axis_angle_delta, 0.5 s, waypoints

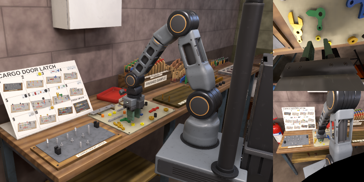R 391 -54 50, 1 -1 -100, -26 -97 0, 30. Base. Camera -83 941 562, 40 -86 -33, -90 -43 3

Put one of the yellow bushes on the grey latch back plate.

position: 0.3 0.0 -3.7; rotation: 0.90 0.45 0.00 0.5
base: 0.0 0.0 0.0
